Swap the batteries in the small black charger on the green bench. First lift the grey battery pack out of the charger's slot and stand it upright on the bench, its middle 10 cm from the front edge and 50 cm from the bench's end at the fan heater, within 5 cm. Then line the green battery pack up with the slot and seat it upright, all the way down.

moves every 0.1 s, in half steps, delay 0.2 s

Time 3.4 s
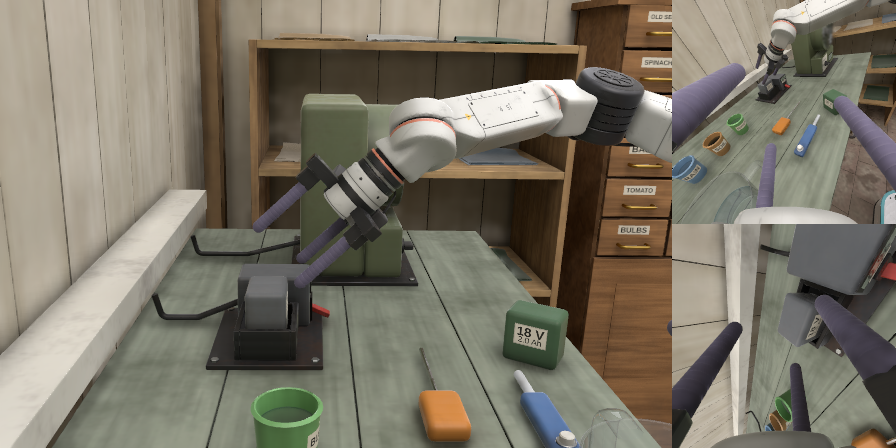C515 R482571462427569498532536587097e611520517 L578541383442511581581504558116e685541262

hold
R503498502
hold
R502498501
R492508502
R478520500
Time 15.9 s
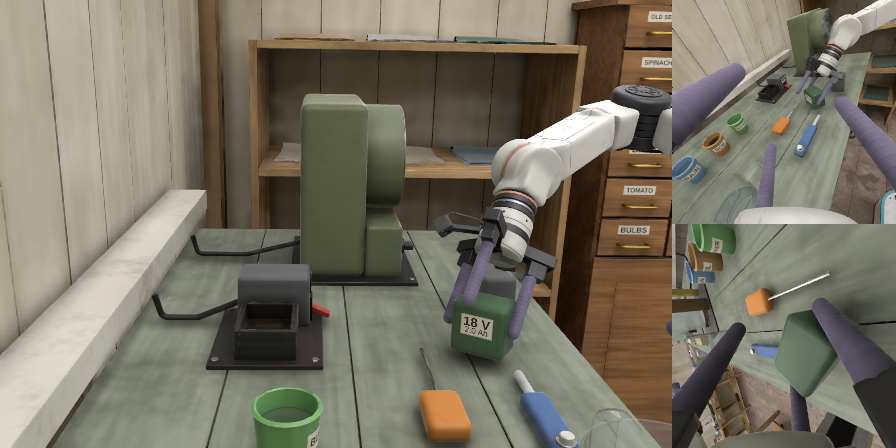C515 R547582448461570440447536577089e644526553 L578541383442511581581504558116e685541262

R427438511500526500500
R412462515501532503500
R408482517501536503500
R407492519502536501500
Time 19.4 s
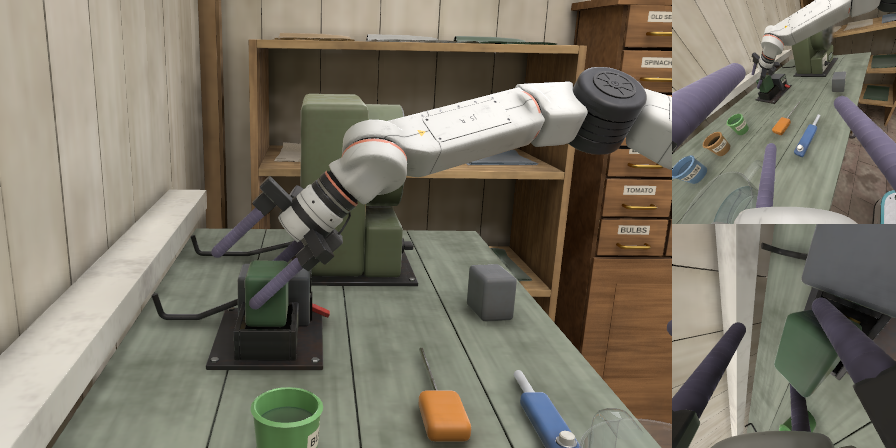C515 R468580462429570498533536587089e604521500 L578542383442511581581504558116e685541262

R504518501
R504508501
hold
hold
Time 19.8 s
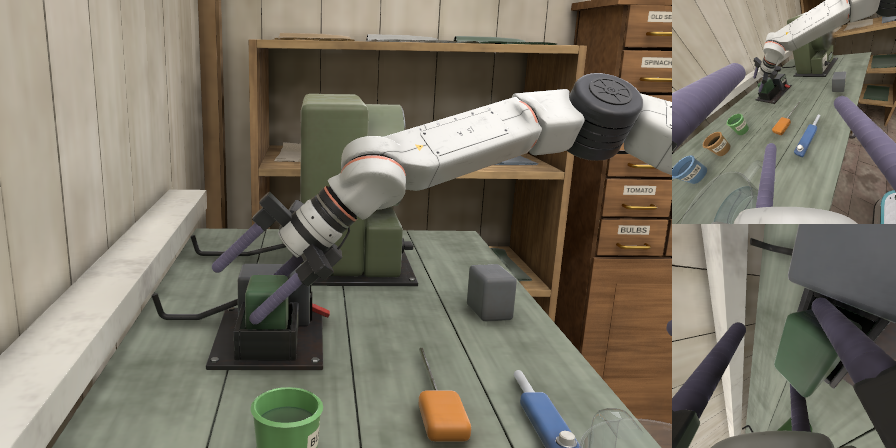C515 R467585462429570498533536587089e603523500 L578541383442511581581504558116e685541262

hold
R503502502500500500510
R503502502500500500505
hold
hold
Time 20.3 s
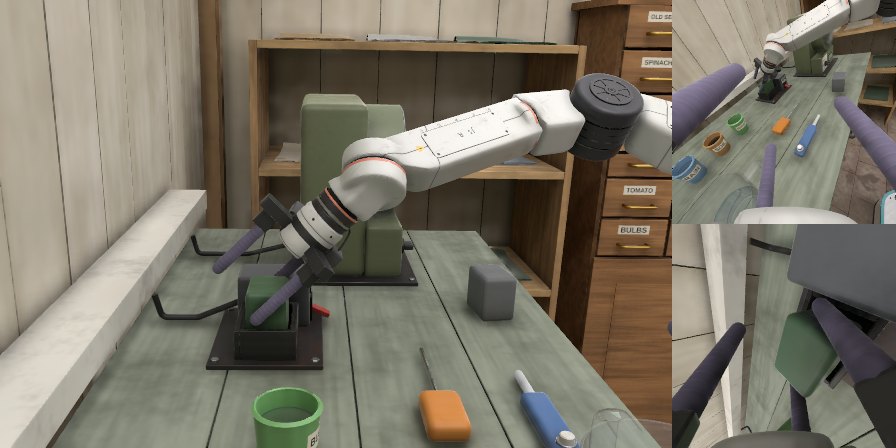C515 R468585462429570498533536587090e603523500 L578541383442511581581504558116e685541262

R506492502
R516482501
R528472502
R539462503
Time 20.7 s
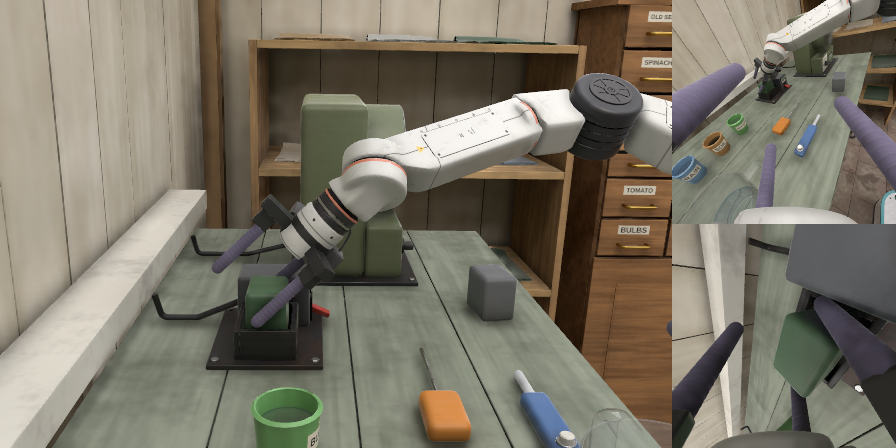C515 R469584462429570498533536587095e604522501 L578542383442511581581504558116e685541262

R545456505e526456523
R549454502e529454522
R559452502e533456530
R574452502
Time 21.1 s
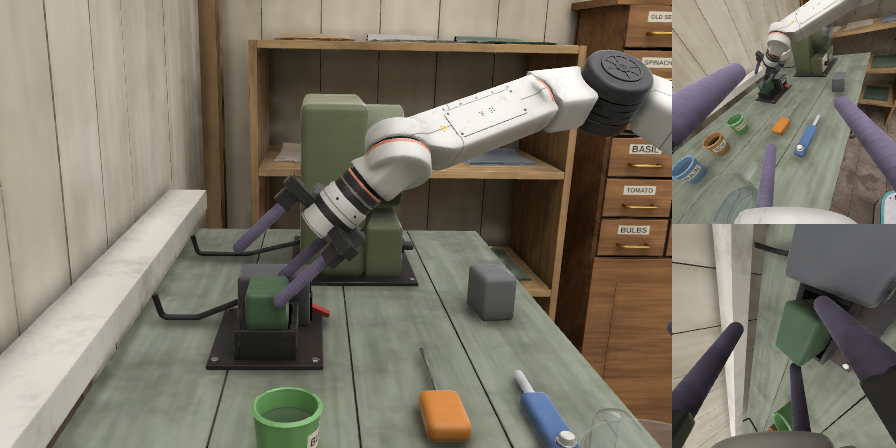C515 R478575462428570498533536587095e610512508 L578541383442511581581504558116e685541262

R581458502
R583466504
R568478503
R548486501
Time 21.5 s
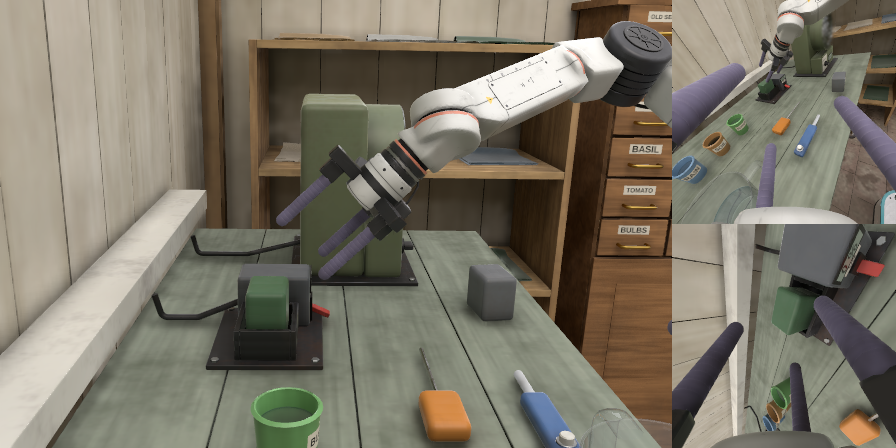C515 R495566462428569498533536587095e621501517 L578541383442511581581504558116e685541262

R528494502
hold
hold
R502498501
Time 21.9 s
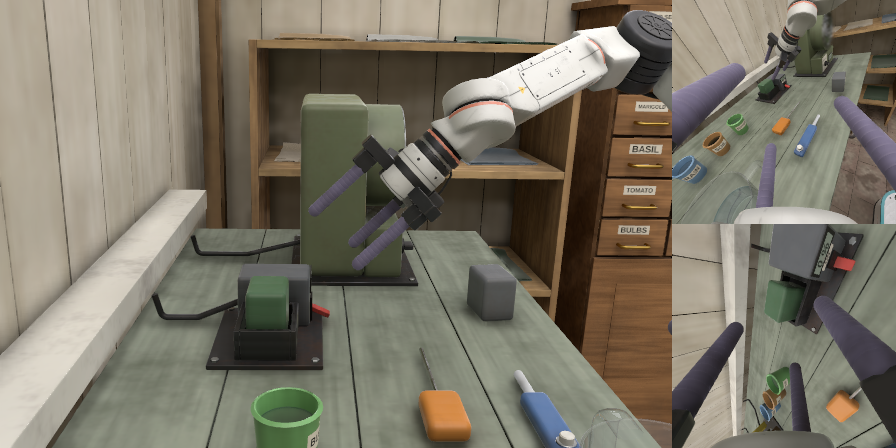C515 R502564462428570498533536587095e625499521 L578541383442511581581504558116e685541262

hold
hold
hold
hold
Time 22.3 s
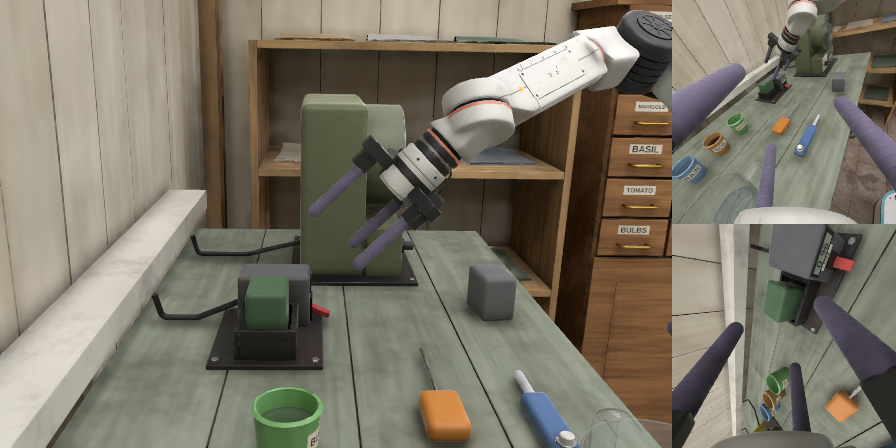C515 R502564462429570498533536587095e625499521 L578541383442511581581504558116e685541262

hold
hold
hold
hold
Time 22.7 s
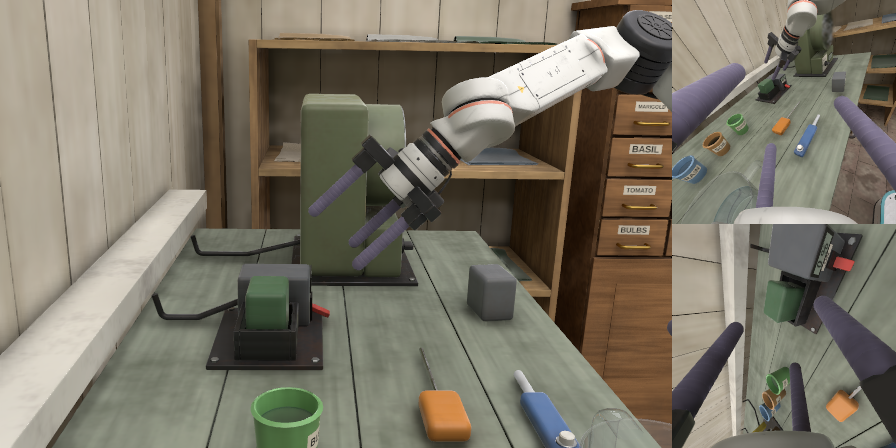C515 R502564462429570498533536587095e625499521 L578541383442511581581504558116e685541262

done
